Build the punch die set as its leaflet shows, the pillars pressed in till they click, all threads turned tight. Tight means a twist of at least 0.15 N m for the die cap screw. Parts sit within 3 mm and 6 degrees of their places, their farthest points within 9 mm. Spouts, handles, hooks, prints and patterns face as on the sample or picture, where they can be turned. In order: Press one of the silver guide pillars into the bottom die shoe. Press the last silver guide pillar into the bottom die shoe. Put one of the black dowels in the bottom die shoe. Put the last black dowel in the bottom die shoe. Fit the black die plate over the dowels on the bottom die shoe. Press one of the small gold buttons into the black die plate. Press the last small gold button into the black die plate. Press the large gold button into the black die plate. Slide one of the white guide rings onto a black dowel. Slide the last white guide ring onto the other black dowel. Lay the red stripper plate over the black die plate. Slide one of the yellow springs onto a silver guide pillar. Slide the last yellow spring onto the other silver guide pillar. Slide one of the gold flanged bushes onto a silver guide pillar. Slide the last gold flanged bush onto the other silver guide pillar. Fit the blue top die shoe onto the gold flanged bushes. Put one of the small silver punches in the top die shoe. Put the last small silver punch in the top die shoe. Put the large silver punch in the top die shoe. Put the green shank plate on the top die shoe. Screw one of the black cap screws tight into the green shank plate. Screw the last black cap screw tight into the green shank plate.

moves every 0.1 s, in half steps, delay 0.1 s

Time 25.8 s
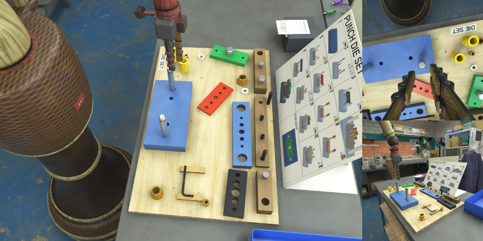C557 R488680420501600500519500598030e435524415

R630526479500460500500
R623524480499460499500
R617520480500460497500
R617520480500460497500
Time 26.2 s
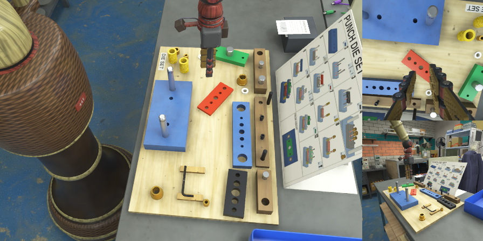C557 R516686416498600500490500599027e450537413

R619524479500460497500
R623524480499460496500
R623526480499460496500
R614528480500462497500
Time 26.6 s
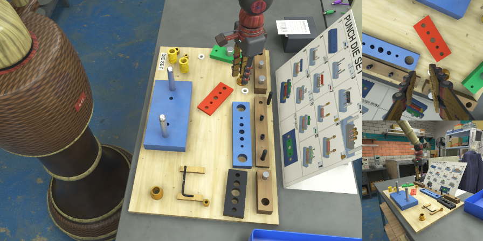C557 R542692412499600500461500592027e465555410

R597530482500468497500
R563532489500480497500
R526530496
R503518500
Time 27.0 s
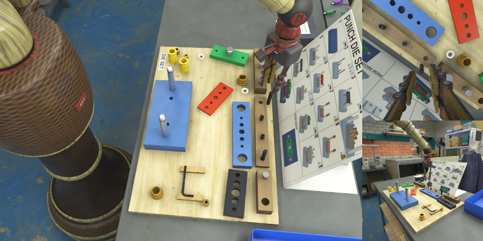C557 R560700409498600500444499583027e473572409

R497502500
R497496500500500497500
Re511508501
hold
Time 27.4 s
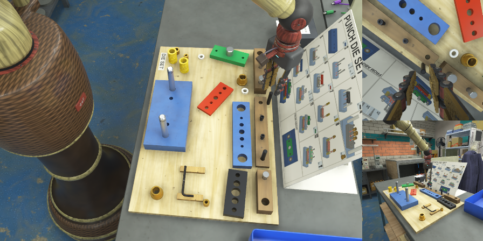C557 R560702409499600500444500583027e473572409

R499496499
hold
hold
hold
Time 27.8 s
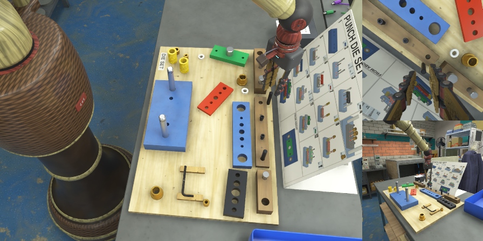C557 R561702409499600500444500583027e473571409

R494494500
R494494500
hold
hold
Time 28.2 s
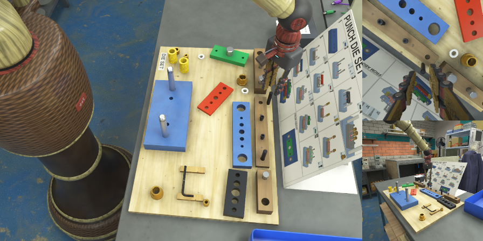C557 R560701409500600500444500583027e473571409

R496510498
R497526497
R497536497
R499534499501500499473
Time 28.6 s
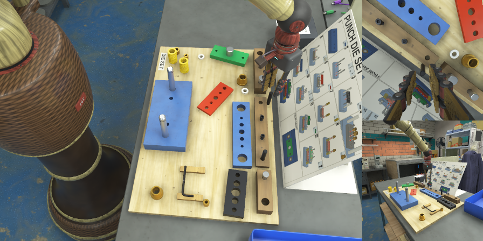C557 R560706409499600500444500583027e474575409

R497524500
R496510498
R496498498499500499500
hold
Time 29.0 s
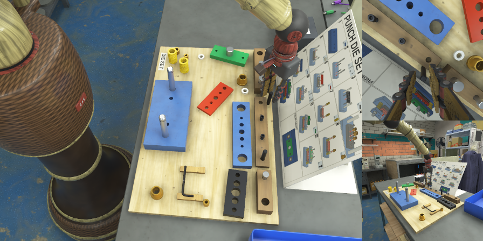C557 R561710409500600500444500583025e475577409

R497496500
hold
hold
hold
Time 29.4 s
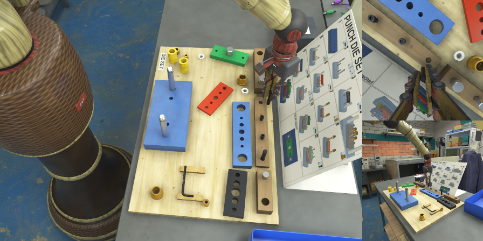C557 R560711409500600500444500583009e475577409

hold
hold
hold
hold
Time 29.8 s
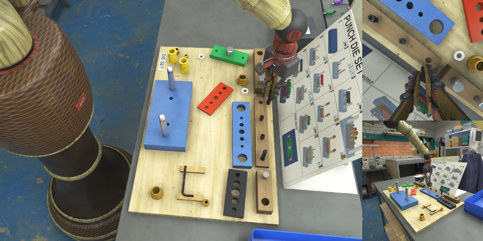C557 R560711409500600500444500583009e475577409

R496482498
R496462498
R490430498
R472414499500496500500
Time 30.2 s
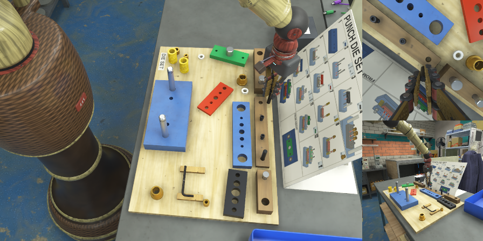C557 R560706409500600500444500583009e473571409

R436422501500482500500
R399446502501470501500
R381464503500464503500
R378470503500462503500
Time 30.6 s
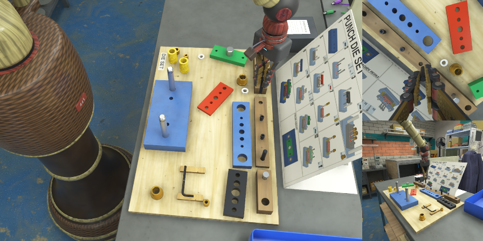C557 R545692410501600500432501573009e462550409

R378472503500460503500
R378474503500460503500
R378472503500462503500
R377472501500462503500
